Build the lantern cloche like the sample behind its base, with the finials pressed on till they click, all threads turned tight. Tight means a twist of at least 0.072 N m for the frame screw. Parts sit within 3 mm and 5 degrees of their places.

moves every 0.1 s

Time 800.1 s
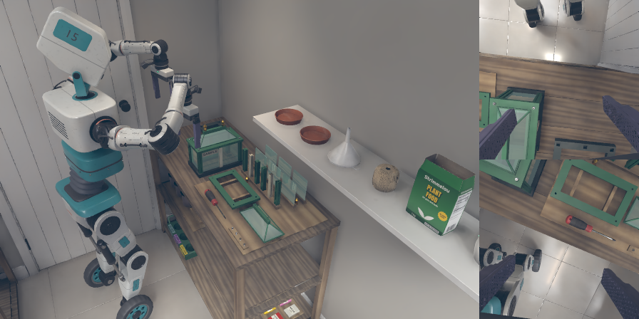C533 R444705593500600500569500428128e437660522 L409697673500600500430500572128e339642699

B500500483
B500500478
R500500499 B500500473
B500500468
B500500462
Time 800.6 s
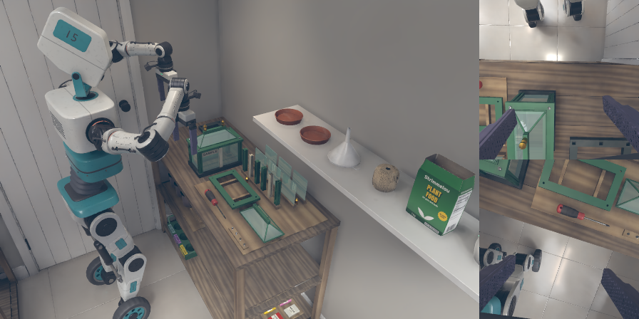C533 R443705581500600500562500421128e429660512 L416697664500600500438500579128e348642698

B500500457
L501500499 B500500453
B500500448
B500500444
R500500499 B500500440
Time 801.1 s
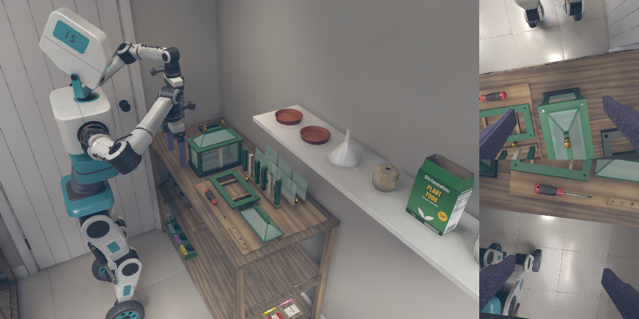C533 R437705558500600500545500411128e411660494 L427697645500600500455500589128e367642692

B500500436
B500500432
B500500429
B499500426
R499500500 B499500423
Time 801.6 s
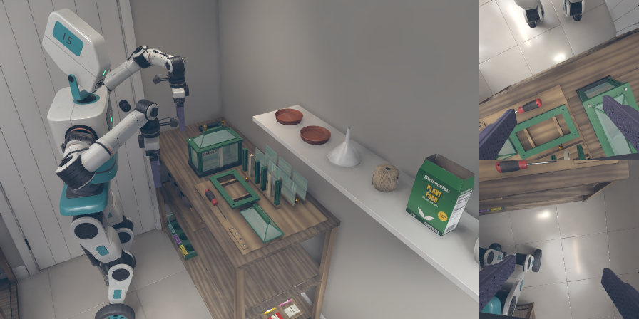C533 R422705530500600500520500402128e380660476 L435698616500600500480500598128e389642678

L499499499 B500500421
B500500419
B500500418
L500500500 B500500417
B500500416
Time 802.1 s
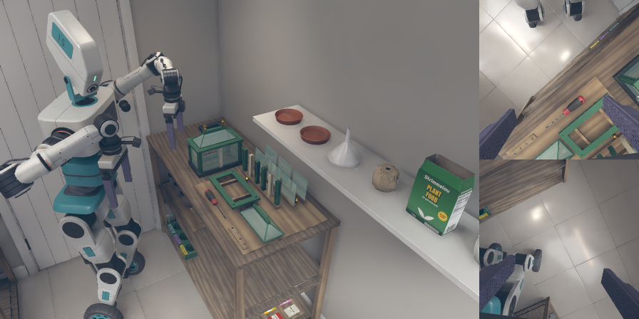C533 R395705504500600500488500401128e339660465 L435697581500600500512500599128e410642654

B500500415
B500500415
B500500415
B500500416
B500500417
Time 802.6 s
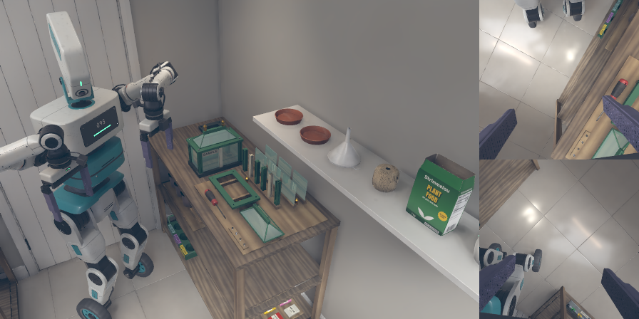C533 R360705487500600500457500410128e295660468 L423697547500600500543500590128e423642625

B500500419
B500500421
B500500423
B499500425
B499500428
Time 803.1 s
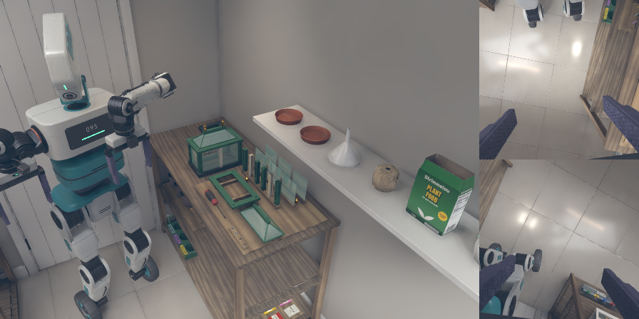C533 R325705482500600500432500426128e257660483 L403697521500600500568500574128e425642595

B500500431
B500500434
L501500500 B500500438
B500500442
B500500447
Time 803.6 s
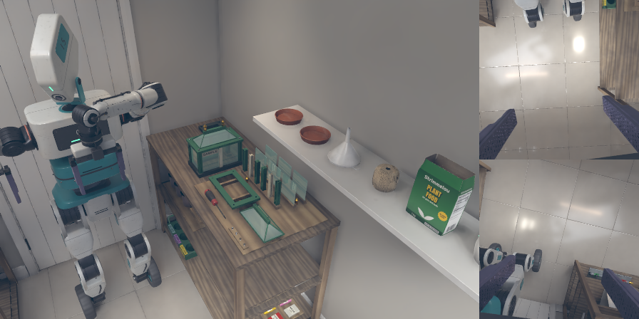C533 R297705486500600500417500445128e230660504 L382697505500600500583500555128e421642571

B500500451
B500500455
B500500460
R501500500 L501500500 B500500466
B500500471
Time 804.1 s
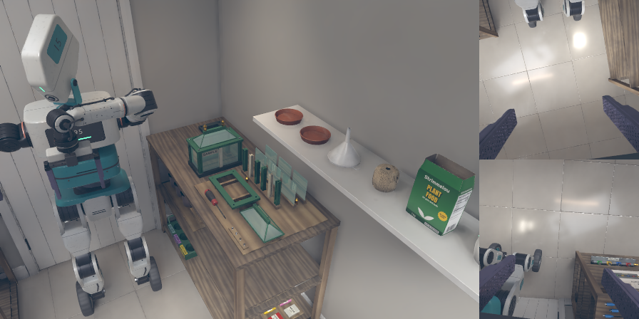C533 R280705491500600500409500458128e216660521 L367697498500600500591500542128e415642555

B500500476
B500500482
R501500499 L501500501 B500500487
L501500501 B500500493
B501500499
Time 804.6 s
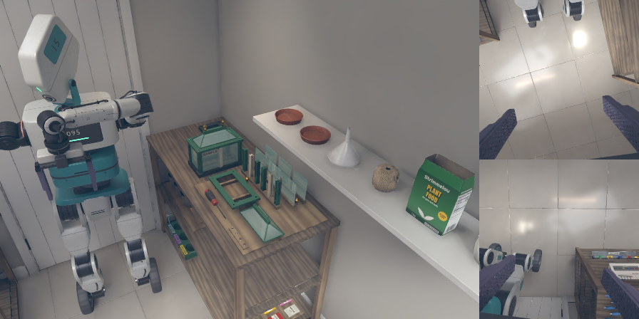C533 R274705494500600500407500463128e211660528 L361697496500600500593500537128e412642550

B504500508
R500500500 B509500518
B514500529
B519501539
R501500499 B523501548
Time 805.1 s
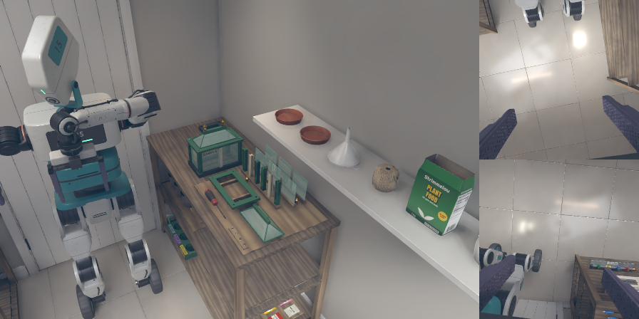C533 R288705483500600500411500454128e220660513 L375697494500600500589500546128e419642552

L502500500 B527501556
B531502563
B534502568
R502500500 B536503573
B537503577
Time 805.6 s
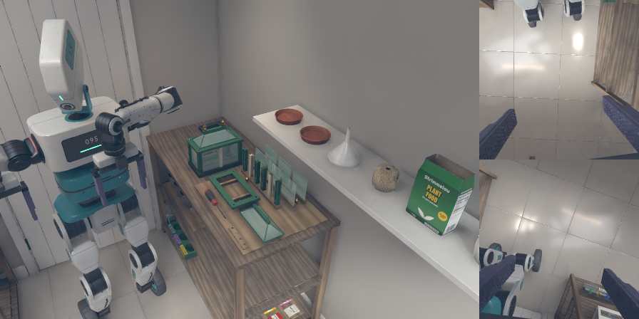C533 R329705461500600500426500433128e253659475 L409697494500600500574500567128e436642561

B538503578
B538502578
B538503577
B536503574
B534502570
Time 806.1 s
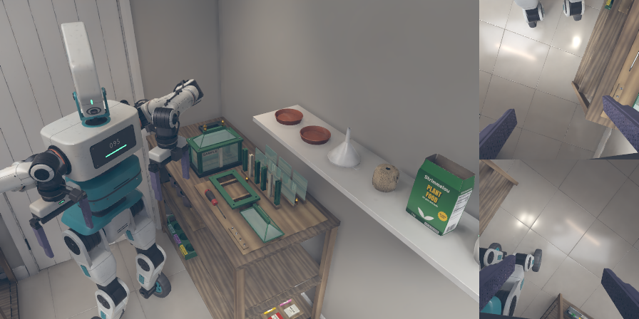C533 R379705450500600500449500414128e303659441 L447697505500600500551500586128e453642577

B531502565
L499500500 B528502558
B524501549
B520500541
B515500532
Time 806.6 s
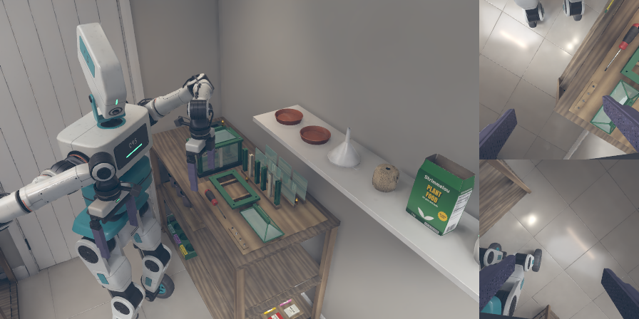C533 R414705451500600500466500406128e344659427 L470697518500600500533500594128e462643591

R498500499 B510500521
L499499499 B505500510
hold
L498500499
R499500500
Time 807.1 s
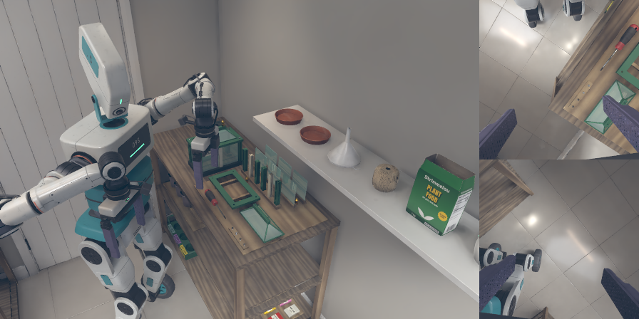C533 R418705452500600500469500405128e351660425 L472697520500600500531500595128e463643594

hold
hold
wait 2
L501501499
L504502496498500499500
L507503492496500498500
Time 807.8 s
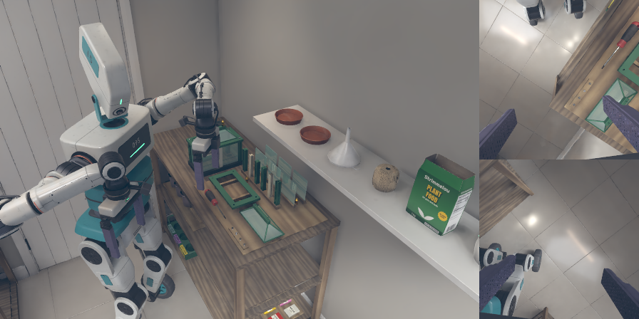C533 R418705452500600500469500405128e351660425 L473698519501600498531502595128e463643594

L510504488494499497500
L514506484491499496500
L517507481489500495500e508510506
L520506477488500494500e508512506
L522504473485499493500e509513506
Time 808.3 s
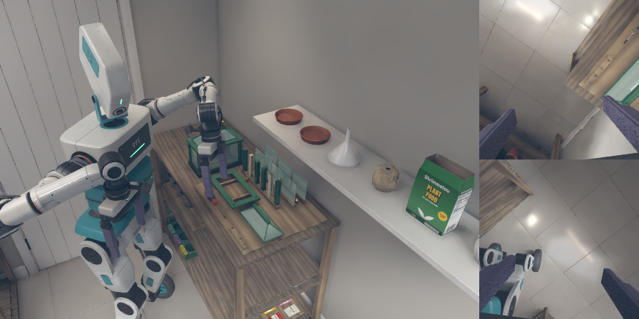C533 R418705452500600500469500405128e351660425 L482701509510597479531517594128e466647596

L524501470483500492500e509514509
L526499468481501491500e510516509
L527495466480501490500e510517510
L526490465478502490500e510518511
L525484465476503489500e510520513
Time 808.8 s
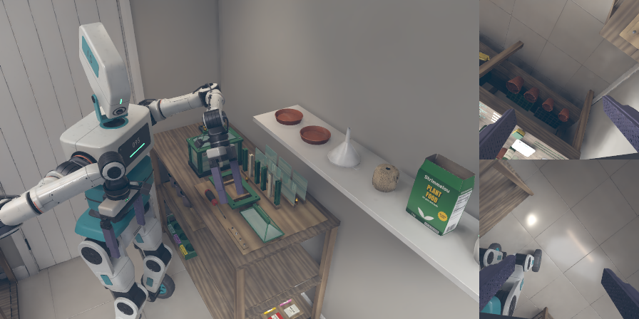C533 R418705452500600500469500405128e351660425 L497698490525580445538544581128e471656601

L522478467474504488500e510523514
L518472469473506487500e509523515
L513466473473507486500e508525515
L505461478472508486500e507526516
L497457485472510486500e506526517
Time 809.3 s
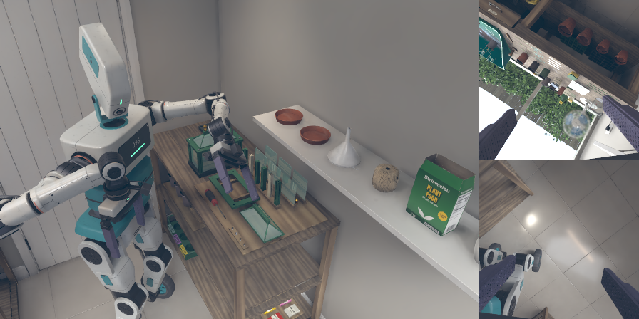C533 R418705452500600500469500405128e351660425 L503681476531535411561564546128e476669608

L488457490473513484500e505527515
L477461491475515483500e503526511
L471468494478516479500e502524505
L476473500483513469500e501516504
L481479506487510459500
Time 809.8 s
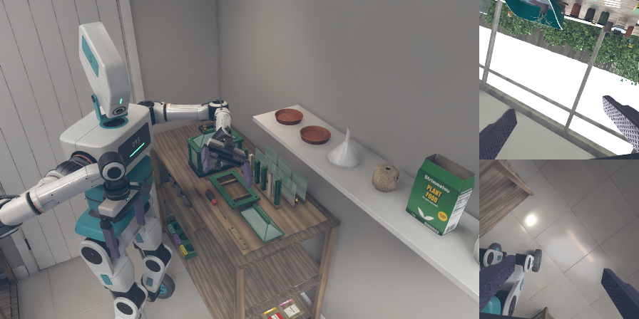C533 R418705452500600500469500405128e351660425 L492662473509489401593537504128e477680614

L479491509490509456500
Re499499500 L474502511492510455500e500509506
Re500500500 L471516512495511456500e500508506
Re501500500 L474527513498511455500e500506506
Re501500500 L481537514501510455500e500504506
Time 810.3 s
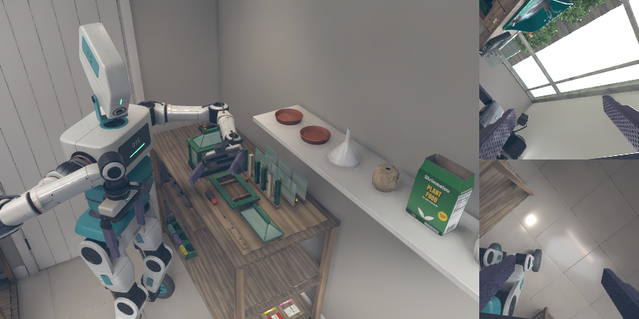C533 R418705452500600500469500405128e351660425 L478669480476486404587454485128e477685617

L485546515503510456500e499502506
Re499500500 L489553517504511458500e500501506
L493558520506512460500e499502505
L499561524508512463500e500500505
L504561527509512466500e499501505
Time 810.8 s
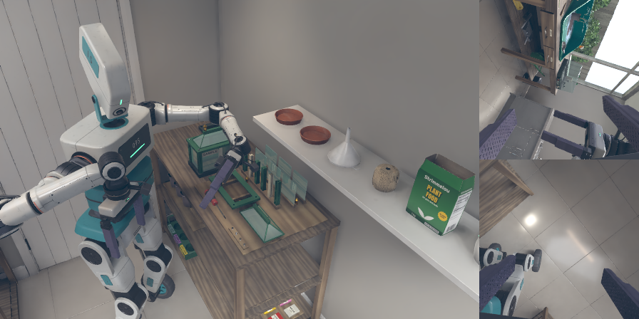C533 R418706452500600500469500405128e351660425 L474700491458523412526411464128e477686621

L508560529511513470500e499501505
L512557532512513473500e500498502
L515555533512512475500e499501505
L517548533512511478500e499500505
L517543533512510481500e500499502
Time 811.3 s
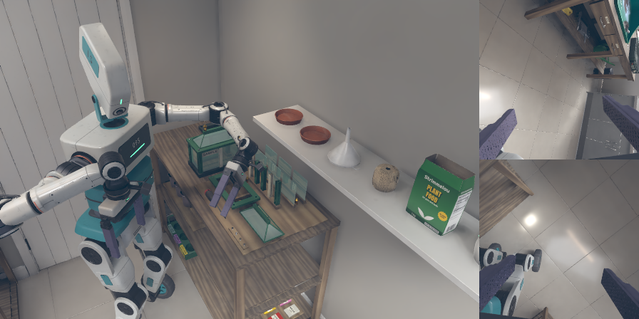C533 R418705452500600500469500405128e351660425 L482729509460561431474421445128e477687623

L517537532511509484500e500501502
L516530529510508487500e500502501
L514526526509507489500
L512520522508506491500
L510514518506504494500
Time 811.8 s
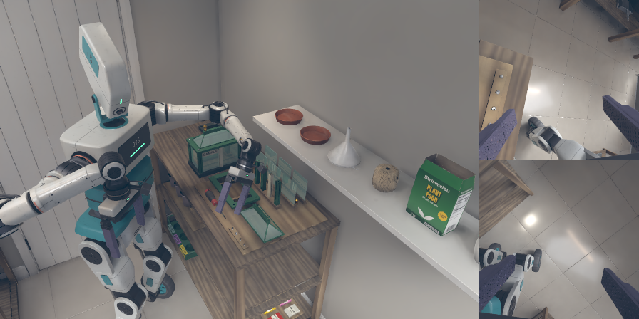C533 R418705452500600500469500405128e351660425 L489744524467579448451439438128e476687625

L506510512504503496500
L503506507503502498500e500502499
Le500502499
hold
hold
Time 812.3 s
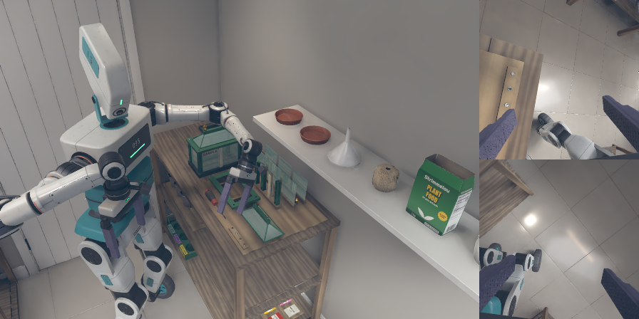C533 R418705452500600500469500405128e351660425 L491746526468582452448442437128e476687625

hold
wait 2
L497498510501501499460
L494495523502501498460
L490491539503502496460
L485488551505503495500
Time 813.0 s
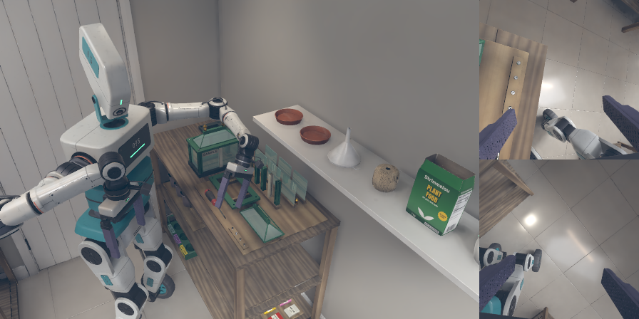C533 R418705452500600500469500405128e351660425 L488744536470584455445446436120e475685634

L483487559506504496460
L483487561506504496460
L483487561506504495476
L482487561506504496500
L482486561506504496500
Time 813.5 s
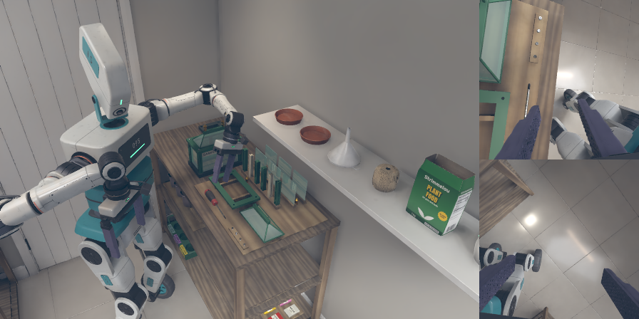C533 R418705452500600500469500405128e351660425 L478737568476591465436459435056e462679659

L483486561506504496500
L483486561507504496500
L483486561507504495500
L483486562506504495500
L483486562506504496500
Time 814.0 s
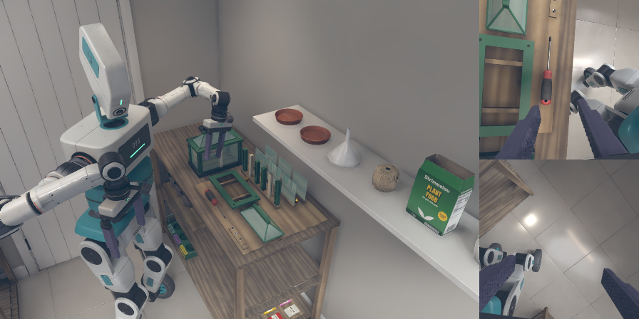C533 R418705452500600500469500405128e351660425 L468729601484596476428472436056e440680679

L483486562506504496500
L483486561507504496500
L483486561507504496500
L483486561506504496500
L484487558506504496500
